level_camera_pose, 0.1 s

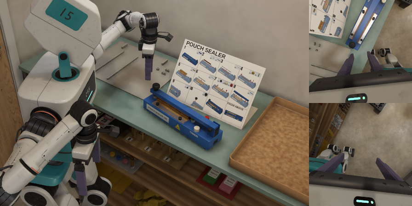R -173 985 839, 0 100 0, -18 0 -98, 128. L 8 1018 1457, 1 100 0, -10 0 -99, 53. Base. Camera 1250, 2 63 77, 100 -3 0
R457746460500600500482500402128 L502755614501600500490500401053 B500500500

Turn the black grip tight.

L496752608500600500490500401053
